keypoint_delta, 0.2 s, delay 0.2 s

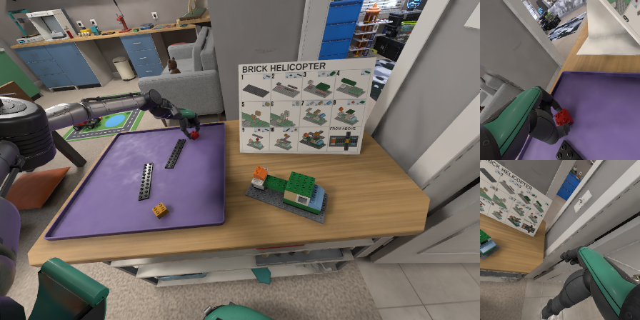R 388 102 76, -1 100 0, 37 0 93, 96, tips 15 -12 123, 21 106 124, 4 106 125, -13 107 122, -28 104 102. L -234 434 598, 2 100 0, -58 1 -81, 13, tips 16 -27 124, 15 -66 125, 7 -43 69, -10 -40 61, -21 -40 56. Base. Camera 459, -6 71 70, 100 8 0

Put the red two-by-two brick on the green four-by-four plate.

R500500500 L500491499508500511493500490t504463484i507536483m500500497r500499496l500499497 B500500500
